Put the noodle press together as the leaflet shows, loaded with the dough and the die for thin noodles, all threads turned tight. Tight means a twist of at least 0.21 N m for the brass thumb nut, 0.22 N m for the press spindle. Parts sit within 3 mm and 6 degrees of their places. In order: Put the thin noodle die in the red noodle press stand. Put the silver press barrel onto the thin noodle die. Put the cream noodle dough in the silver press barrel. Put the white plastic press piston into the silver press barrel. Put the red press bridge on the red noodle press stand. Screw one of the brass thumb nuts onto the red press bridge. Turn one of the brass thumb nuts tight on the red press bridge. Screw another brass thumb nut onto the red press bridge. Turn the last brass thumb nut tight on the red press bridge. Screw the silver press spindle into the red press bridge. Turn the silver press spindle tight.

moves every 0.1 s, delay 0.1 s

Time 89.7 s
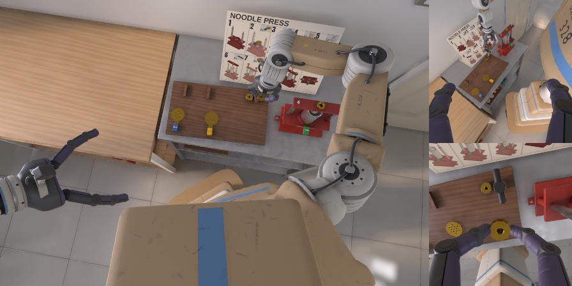C579 R548736335500600501597500478022t500480645i500519646e596643317 L448641262567564536546501411126t500575646i500426647e372619194

R538460488499459500500e534473483
R540462488499459499500e534476479
R542467487499459499500e534482475
R542477487499461499500
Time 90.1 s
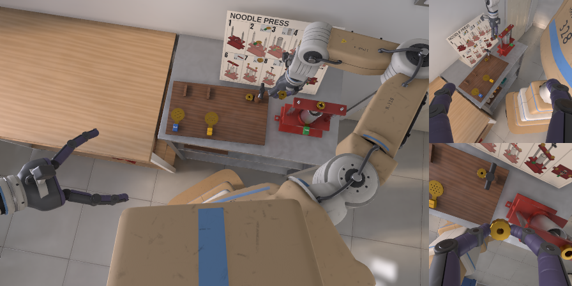C579 R564720331500600501594500534022t500480645i500519646e611633307 L448640262567564536546501411126t500575646i500426647e372619194

R531501490499472499500
R519521494499483500500
R508521497499493500500
hold
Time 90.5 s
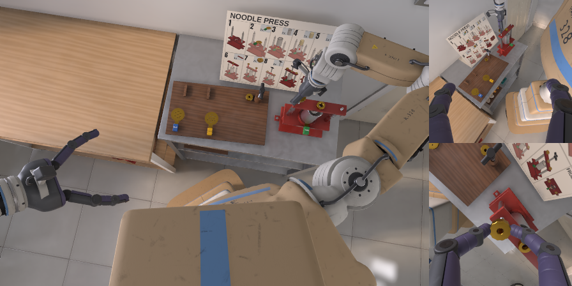C579 R576723328500600500576500565022t500480645i500519646e617634302 L448641262567564536547501412126t500575646i500426647e372619194

R500499499
hold
hold
R499500498
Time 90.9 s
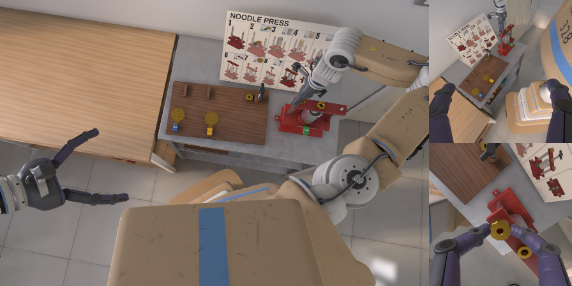C579 R576724328500600500576500565022t500480645i500519646e617634301 L448641262567564536547501411126t500575646i500426647e372619194

R499502498501499500500
R499504498
R499504498
R499504499
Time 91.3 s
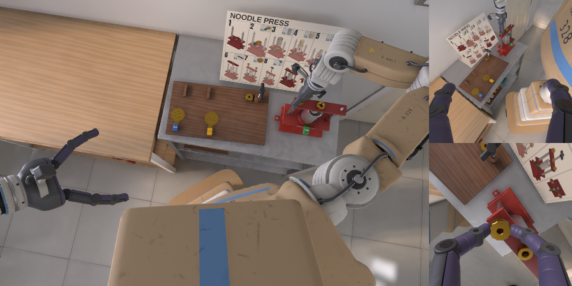C579 R576725328500600500575500566022t500480645i500519646e617634302 L448641262567564536547501411126t500575646i500426647e372619194

R500504499
hold
hold
hold
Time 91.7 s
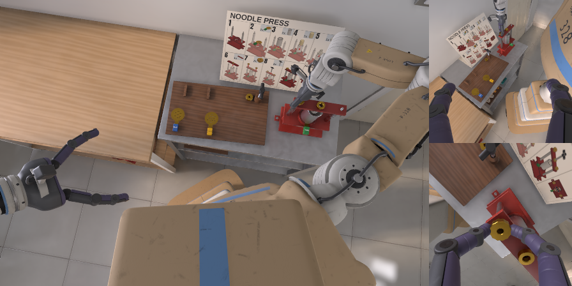C579 R576727328500600501575500566022t500480645i500519646e617634302 L448641262567564536547501411126t500575646i500426647e372619194

R499499498500524500500
R499499498500549500500
R499499498500561500500
R499499498500561500500
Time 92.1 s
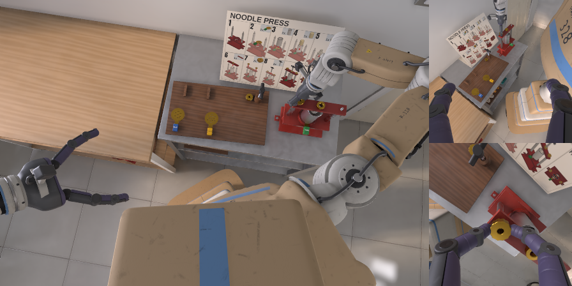C579 R576727328500600501596500528022t500480645i500519646e616635302 L448641262567564536547501411126t500575646i500426647e372619194

R499499498500562501500
R499499499500561501500
R499499499500562500500
R499499499500561500500
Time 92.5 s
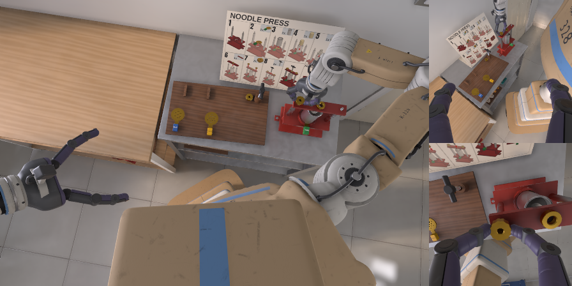C579 R576727328500600500583500444022t500480645i500519646e616635302 L448641262567564536547501411126t500575646i500426647e372619194

R500499499500561500500e498498503
R500498499500562500500
R500498499500561500500
R500499499500561500500
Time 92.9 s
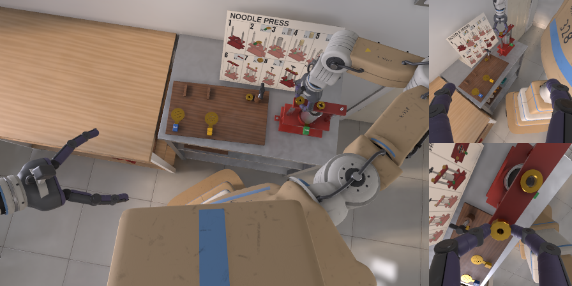C579 R576727328501600500511500401022t500480645i500519646e616635303 L448641262567564536547501411126t500575646i500426647e372619194

R501499499500561500500
R501498499500560500500
R501498499500561500500
R501499499500562500500
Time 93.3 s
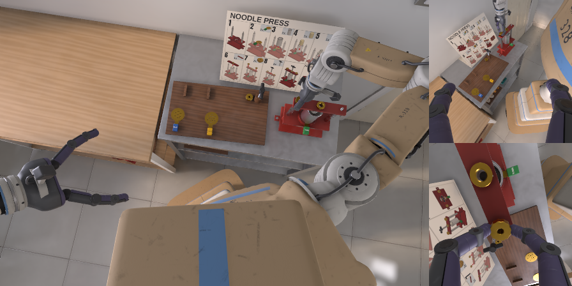C579 R576727328500600499432500427022t500480645i500519646e616635302 L448641262567564536547501411126t500575646i500426647e372619194

R501499498500562500500
R501498498500561500500
R501498498500561500500
R501498498500560500500
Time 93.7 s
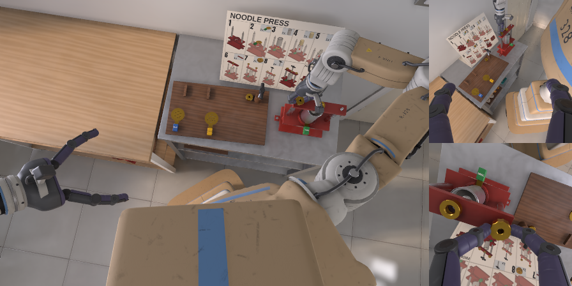C579 R576727328500600499400500505022t500480645i500519646e617636302 L448641262567564536547501411126t500575646i500426647e372619194

R501499498500562500500e499497502 Le501500501
R501498498500561500500t500525488i500461478
R500498497500560500500
R500499497500561500500
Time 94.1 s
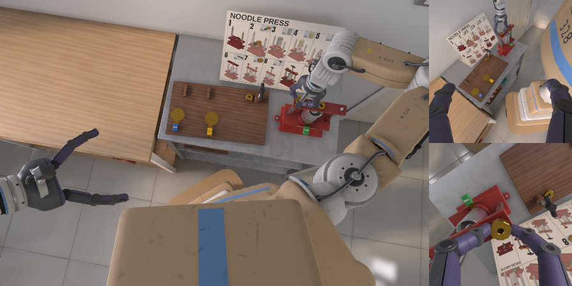C579 R576727328499600500440499580022t500480645i500519646e617635302 L448641262567564536547501411126t500575646i500426647e372619194

R500498497499560500500
R500498497499557500500
R500498497500537500500
R500498497500515500500
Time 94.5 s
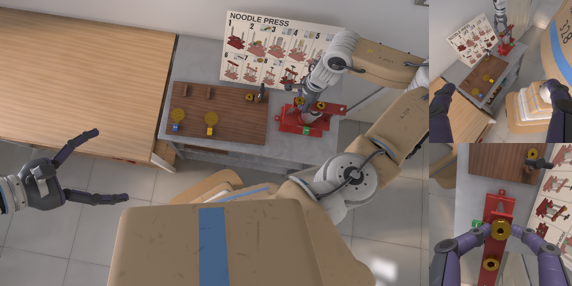C579 R576727328499600500517500599022t500480645i500519646e617635302 L448641262567564536547501411126t500575646i500426647e372619194

R500498497500502500500
hold
Rt500519492i500470485
Rt500507498i500489497
Rt500499500i500501500
Rt500497500i500503500
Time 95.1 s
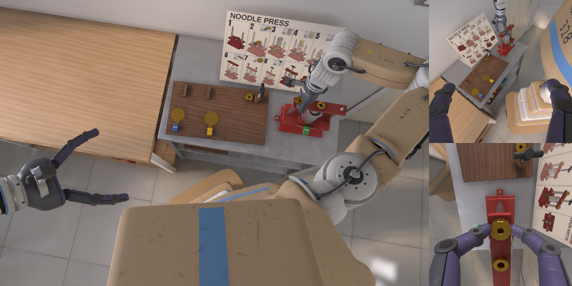C579 R576727328499600501523500597024t500480645i500520647e617635302 L448641262567564536547501411126t500575646i500426647e372619194

R500499498t500495500i500504500
Rt500494501i500505500
Rt500496501i500505500
Ri500502500
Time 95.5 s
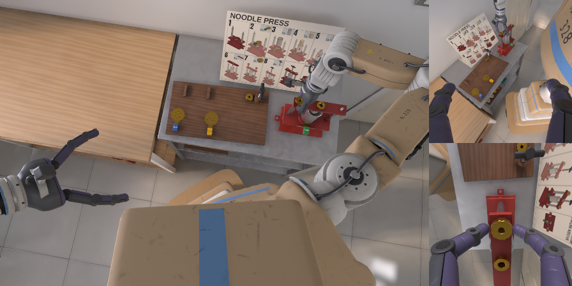C579 R576727327499600500522500598035t500474646i500526647e617635302 L448641262567564536547501411126t500575646i500426647e372619194

Rt500499500
hold
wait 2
R500498499500496500500
R500498499500476500500
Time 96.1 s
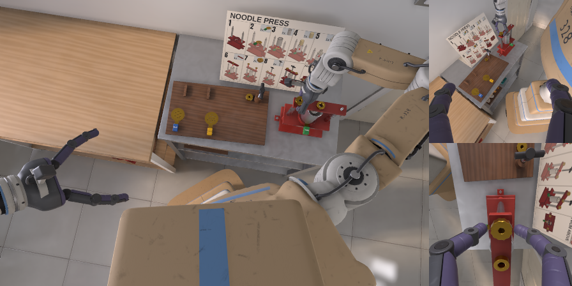C579 R576727328499600500522500598038t500473646i500527647e617635302 L448641262567564536547501411126t500575646i500426647e372619194

R499497499500453499500
R499498499500440499500
R499498499500438500500
R500498499500438500500
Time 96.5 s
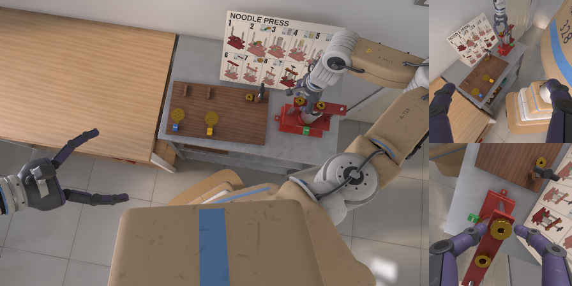C579 R576727328500600500457500590038t500473646i500527647e617636302 L448641262567564536547501411126t500575646i500426647e372619194

R500498499501438500500
R500499499500438500500
R500499498500437500500e499497503
R500498498500438500500
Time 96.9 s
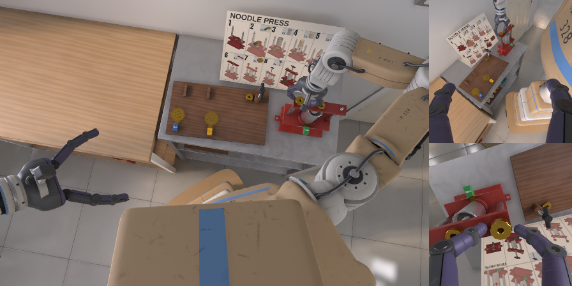C579 R576727328500600500403500524038t500473646i500527647e617635302 L448641262567564536547501411126t500575646i500426647e372619194

R500498499501438500500
R500499498500438500500
R500498499500437500500
R500498499501437500500
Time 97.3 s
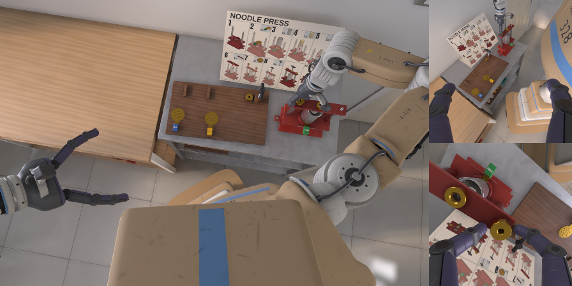C579 R576727328500600500420499439038t500473646i500527647e617635302 L448641262567564536547501411126t500575646i500426647e372619194

R500499499501438500500
R499499498501438499500
R499498498500438499500
R500498498500438500500
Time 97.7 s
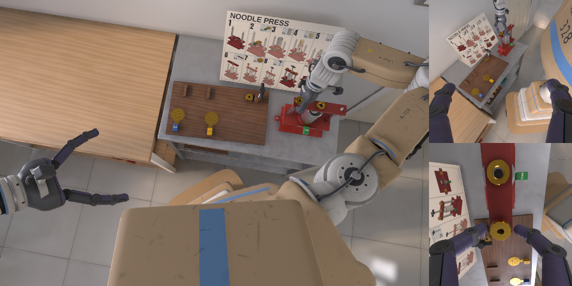C579 R576727328500600500496500400038t500473646i500527647e616635302 L448641262567564536547501411126t500575646i500426647e372619194

R500498499500437500500
R500498499501438500500e499498503
R499499499501437500500
R500498499500438500500
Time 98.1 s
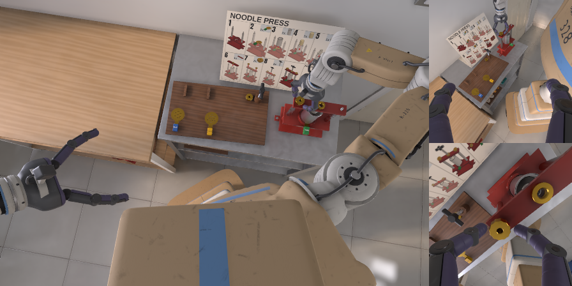C579 R576727328500600500575500434038t500473646i500527647e616635302 L448641262567564536547501411126t500575646i500426647e372619194

R500499498500438500500t500505500i500495500
R500499498500438500500
R500498498500442500500t500505500i500495500
R500498499500461500500t500504500i500495500
